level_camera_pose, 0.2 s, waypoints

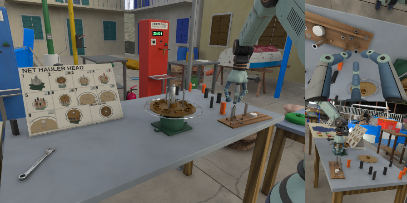R 411 284 920, 0 100 -1, -97 0 -25, 28, tips 0 -22 146, 19 11 147, -19 11 146. Base. Camera 403, 1 31 95, 100 -2 0
R603571480500600499403500475028t500500500i500500500m500500500 B500500500

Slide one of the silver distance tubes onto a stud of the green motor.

R603576480500600500403500475028
